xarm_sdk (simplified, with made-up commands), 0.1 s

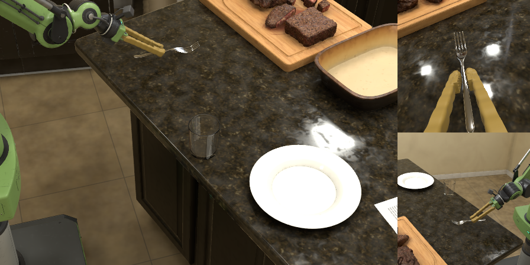R 613 93 53, 79 -3 -61, -4 -100 0, 7. Camera 228 -1423 1223, 23 68 -69, 95 -30 2
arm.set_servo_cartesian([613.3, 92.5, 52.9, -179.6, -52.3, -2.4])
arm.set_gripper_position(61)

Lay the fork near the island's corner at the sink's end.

arm.set_servo_cartesian([607.8, 97.6, 38.3, -179.6, -52.3, 2.1])
arm.set_gripper_position(0)
